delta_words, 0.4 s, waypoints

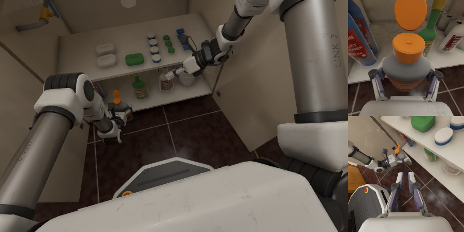R -13 547 461, -79 61 -1, 33 44 83, 12. L -271 764 445, -6 37 93, 100 0 6, 79. Camera 981, 0 89 45, 100 0 0

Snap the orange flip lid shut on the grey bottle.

R right 12 down 48 near 20 tipnear 13 cw 3 tipright 13 close 12 L right 83 down 2 away 1 cw 19 close 10
